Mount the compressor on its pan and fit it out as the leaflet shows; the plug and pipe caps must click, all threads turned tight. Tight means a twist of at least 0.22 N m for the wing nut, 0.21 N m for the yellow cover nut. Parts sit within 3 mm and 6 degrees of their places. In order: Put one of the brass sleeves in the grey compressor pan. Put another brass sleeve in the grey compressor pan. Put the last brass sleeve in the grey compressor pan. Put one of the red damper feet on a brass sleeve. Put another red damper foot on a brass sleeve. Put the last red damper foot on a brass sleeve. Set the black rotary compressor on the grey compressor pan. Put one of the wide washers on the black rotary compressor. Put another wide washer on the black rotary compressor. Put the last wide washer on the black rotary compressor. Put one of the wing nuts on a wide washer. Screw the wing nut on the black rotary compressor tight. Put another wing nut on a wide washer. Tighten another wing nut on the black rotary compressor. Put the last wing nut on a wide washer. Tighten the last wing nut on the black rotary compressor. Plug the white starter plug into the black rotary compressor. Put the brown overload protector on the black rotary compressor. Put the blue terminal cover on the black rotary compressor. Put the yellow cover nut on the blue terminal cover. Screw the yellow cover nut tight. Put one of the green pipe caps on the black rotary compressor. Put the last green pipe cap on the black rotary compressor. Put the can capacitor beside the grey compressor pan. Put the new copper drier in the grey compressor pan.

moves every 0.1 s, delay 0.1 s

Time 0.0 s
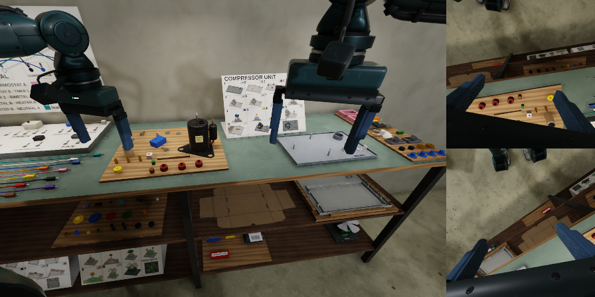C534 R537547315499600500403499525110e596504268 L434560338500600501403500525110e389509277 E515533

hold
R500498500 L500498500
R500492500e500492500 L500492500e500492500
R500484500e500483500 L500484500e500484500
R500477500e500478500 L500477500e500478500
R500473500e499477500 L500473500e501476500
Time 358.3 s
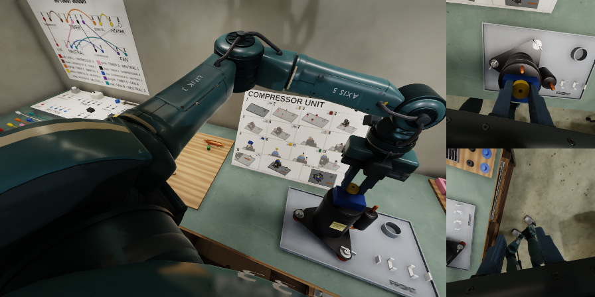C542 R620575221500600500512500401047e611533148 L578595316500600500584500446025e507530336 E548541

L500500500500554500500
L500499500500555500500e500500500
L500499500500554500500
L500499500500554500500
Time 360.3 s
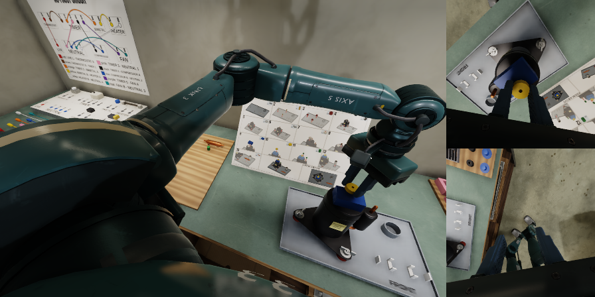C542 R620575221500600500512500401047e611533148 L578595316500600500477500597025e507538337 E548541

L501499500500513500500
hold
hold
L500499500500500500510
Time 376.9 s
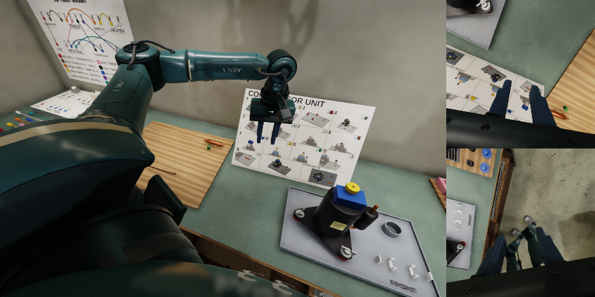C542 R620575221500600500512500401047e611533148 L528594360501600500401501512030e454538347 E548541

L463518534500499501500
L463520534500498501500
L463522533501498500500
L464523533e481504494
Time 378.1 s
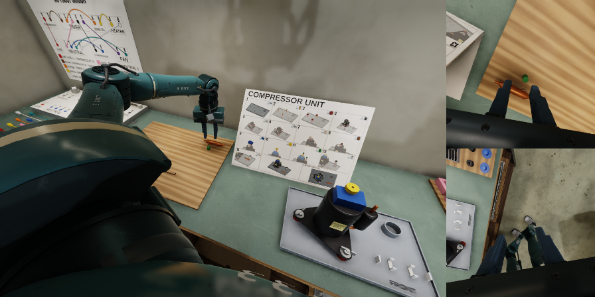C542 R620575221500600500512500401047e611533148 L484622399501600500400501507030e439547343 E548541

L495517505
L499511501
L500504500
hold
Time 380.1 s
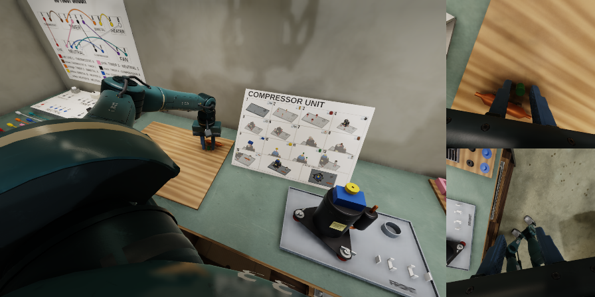C542 R620575221500600500512500401047e611533148 L483637400500600500400500507030e443552344 E548541

L500500500500500500470
hold
hold
hold
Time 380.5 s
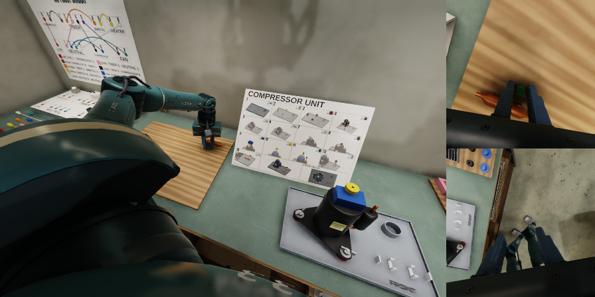C542 R620575221500600500512500401047e611533148 L483637400500600500400500507017e443552344 E548541

hold
hold
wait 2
L500491500
L500481500e494491499
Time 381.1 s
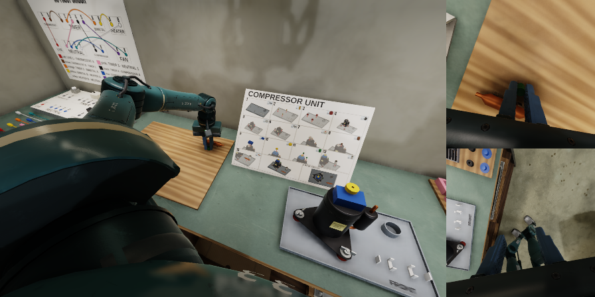C542 R620575221500600500512500401047e611533148 L483636400500600500400500507013e443552344 E548541

L504471497e491486498
L508466492500499500500
L519467484500496500500
L527472477500493500500
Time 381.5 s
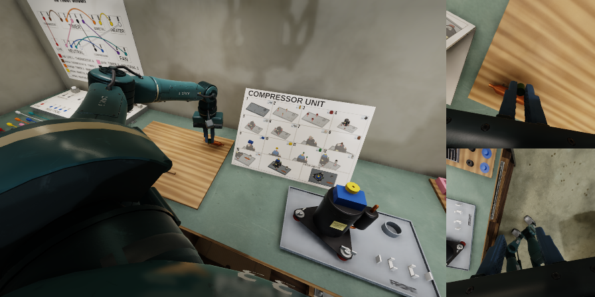C542 R620574221500600500512500401047e611533148 L485624397501600501400501506013e440547343 E548541

L534476471500492501500
L536477469499492500500
L538477468499492500500
L537477468500493500500
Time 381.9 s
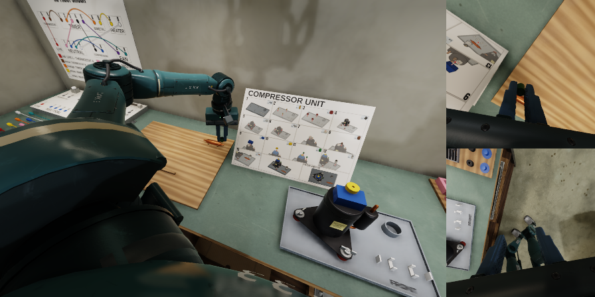C542 R620574221500600500512500401047e611533148 L500614385500600500400500494013e440544343 E548541

L538477467500493500500
L538477467499492499500e518491505
L537478468499492500500
L537479468500492500500
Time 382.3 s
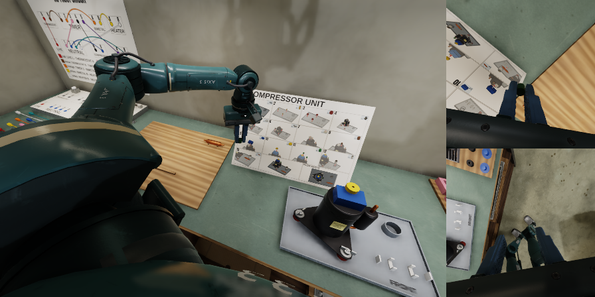C542 R620575221500600500512500401047e611534148 L516605372501600500401501483013e446542345 E548541

L539480467500492500500
L539481466500492500500
L539482466500492500500
L539483466500492499500e535488501
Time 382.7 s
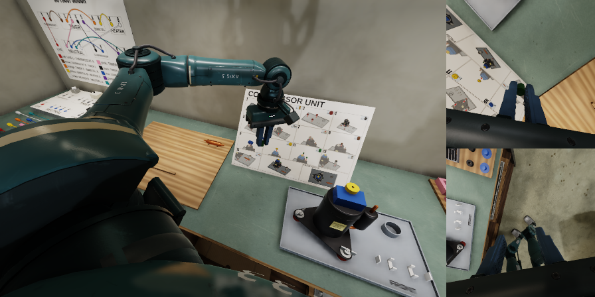C542 R620575221500600500512500401047e611533148 L535595357500600501404500471013e461538348 E548541

L540484466499492499500
L539486466499492500500
L540487466500492500500
L540488466500492500500
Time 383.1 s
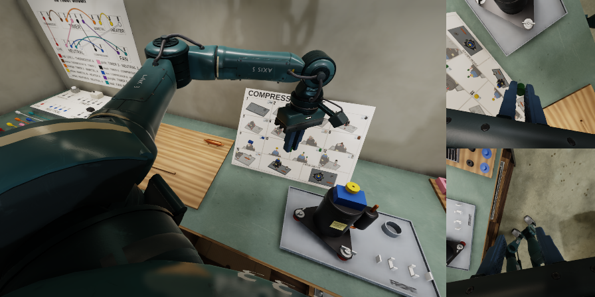C542 R620574221500600500512500401047e611533148 L549589344500600500408500461013e473534348 E548541

L541489465500492499500
L541491465500492499500
L540491465500492499500
L540491465500492500500
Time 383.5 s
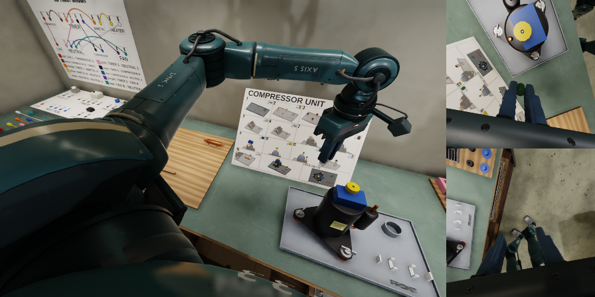C542 R620574221500600500512500401047e611533148 L569584328500600500414500449013e496531342 E548541

L541492465500492500500
L541493465500492499500e542493474
L538497467500492499500
L533504471500492499500
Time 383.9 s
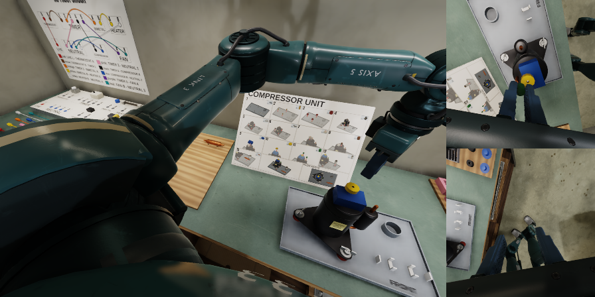C542 R620575221500600500512500401047e611533148 L586582314500600500421500439013e514529331 E548541

L522518480
L512527490
L504527498
L500520500
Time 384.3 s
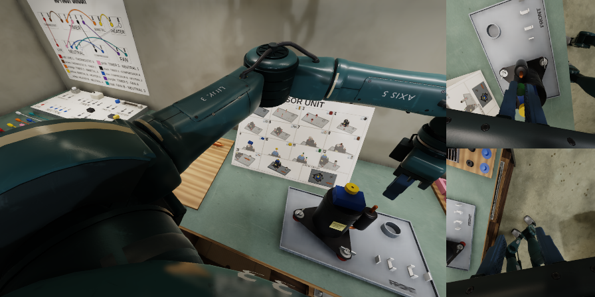C542 R620575221500600500512500401047e611533148 L593590308500600500423500436013e520532327 E548541

L500511500
L500504500
hold
hold
hold
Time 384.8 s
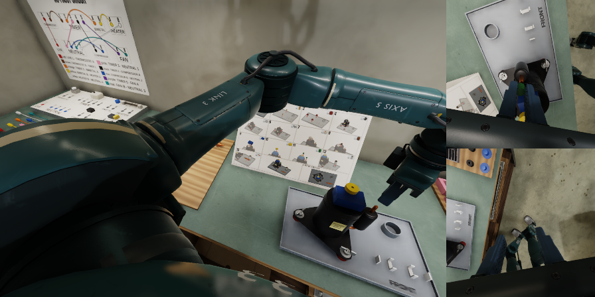C542 R620575221500600500512500401047e611533148 L593594308500600500423500436013e520535327 E548541

L499505500
L498510500
L498512500
L499510500
L500507500
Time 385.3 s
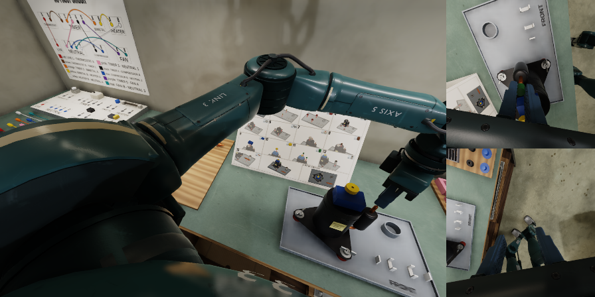C542 R620575221500600500512500401047e611533148 L592598308500600500423500436013e520537327 E548541

L500505500
L500505500
L500505500
hold
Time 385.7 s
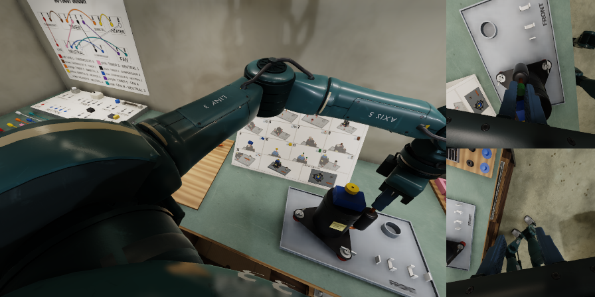C542 R620575221500600500512500401047e611533148 L592600308500600500423500436013e520538327 E548541

hold
hold
L500503499
L500505499
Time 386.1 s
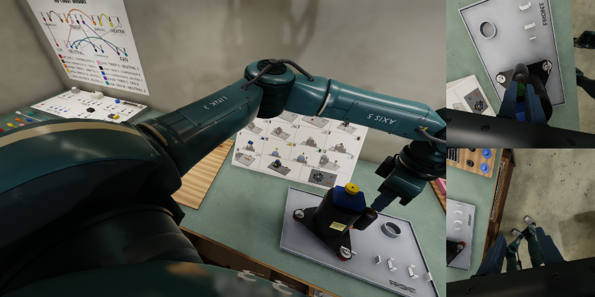C542 R620575221500600500512500401047e611533148 L592601308500600500423500436013e520539327 E548541

L500507500
L500506500
L500508500
L500510500
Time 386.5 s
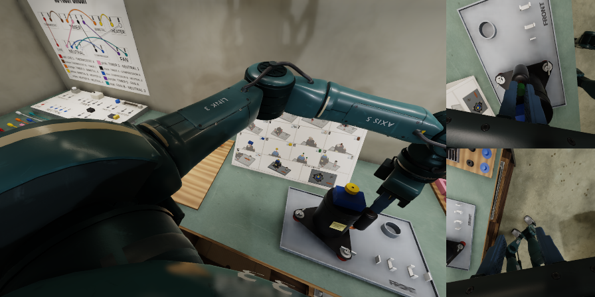C542 R620575221500600500512500401047e611533148 L593602308501600500424501436013e521540327 E548541

L500510500
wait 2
L500506500
L500503500
L500500500
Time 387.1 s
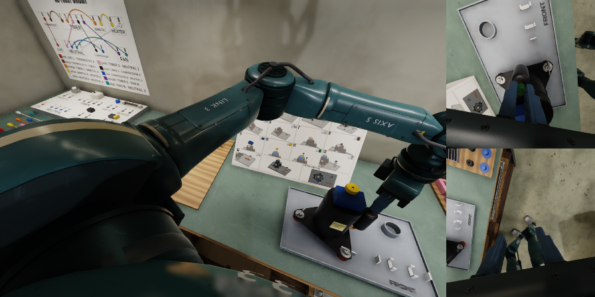C542 R620575221500600500512500401047e611534148 L592602308501600500423501436013e521539327 E548541

L500497500
L500496500
hold
hold
